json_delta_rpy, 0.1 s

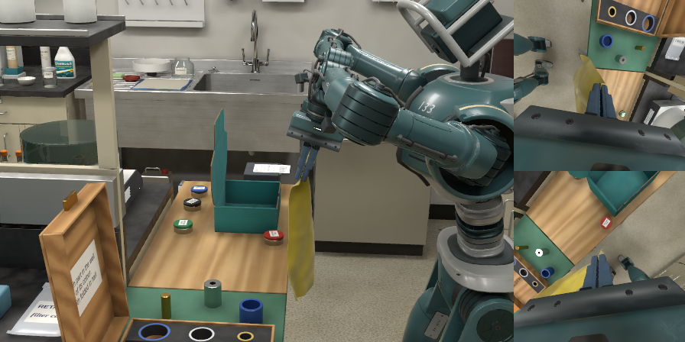R 363 -93 302, 27 -14 -95, -49 -87 -1, 1. L 373 122 301, 28 5 -96, 96 -6 27, 2. Base. Camera 351 1433 760, 8 -94 -33, -100 -9 1

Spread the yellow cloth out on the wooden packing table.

{"right": {"position": {"x": 2.6, "y": -0.2, "z": -21.0}, "rotation": {"roll": -0.1, "pitch": 0.8, "yaw": 0.0}, "grip": 0.00}, "left": {"position": {"x": 2.2, "y": 0.7, "z": -21.3}, "rotation": {"roll": -1.5, "pitch": 0.7, "yaw": -0.4}, "grip": 0.00}}
